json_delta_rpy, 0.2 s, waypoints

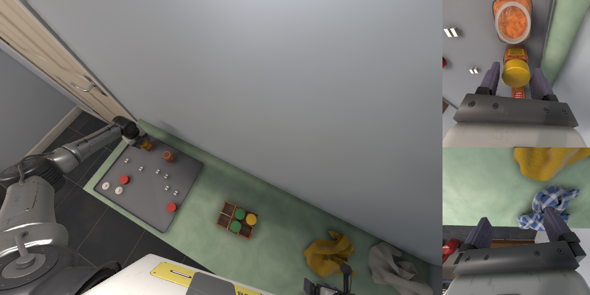R 50 -400 169, 0 0 -100, 0 -100 0, 94. L 435 514 91, 0 0 -100, 90 -44 0, 57. Base. Head 15 69. Camera 214 14 883, 35 9 -93, 26 -97 0

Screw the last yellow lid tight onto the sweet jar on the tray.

{"right": {"position": {"x": 0.4, "y": -0.1, "z": -0.1}}, "left": {"rotation": {"roll": 0.0, "pitch": 0.0, "yaw": 24.5}}, "base": {"forward": 0.0, "left": -0.1, "turn_left": 0.0}, "head": {"pan": 0.1, "tilt": 0.0}}
